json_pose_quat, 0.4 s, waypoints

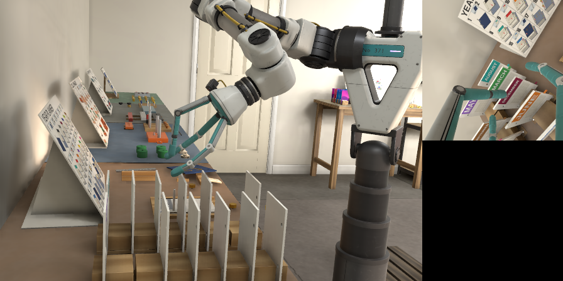R 679 -276 1014, 57 -58 -58, -42 40 -81, 107, tips 0 23 184, 68 39 200, -68 39 200. Base. Camera 1400 330 1222, -82 -54 -19, -56 82 6
{"arm": {"position": [0.679, -0.276, 1.014], "rotation": [0.171, -0.345, 0.820, -0.423], "gripper": 0.107, "thumb": [0.000, 0.023, 0.184], "index": [0.068, 0.039, 0.200], "middle": [-0.068, 0.039, 0.200]}, "base": [0.000, 0.000, 0.000]}

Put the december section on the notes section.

{"arm": {"position": [0.691, -0.262, 1.014], "rotation": [0.195, -0.336, 0.793, -0.469], "gripper": 0.108}}
